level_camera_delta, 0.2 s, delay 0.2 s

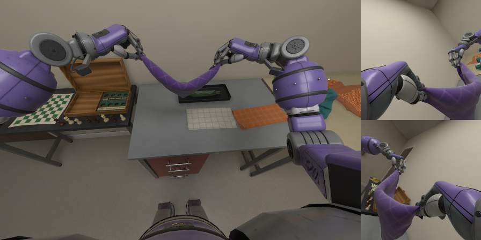R 149 265 461, -59 76 27, -68 -65 35, 0, tips 16 48 124, 28 50 126, 7 52 126, -10 43 56. L -139 212 429, 48 75 46, -54 67 -51, 0, tips 16 -39 125, 22 -49 125, 6 -49 126, -11 -43 56. Base. Head -5 55. Camera 1424, 0 82 57, 100 0 0

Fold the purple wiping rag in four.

R473549496478509514500t503529485i491485493m498486492r500499500 L505496499500510500500t502469486i497516493m499515491r500500500 B500500500
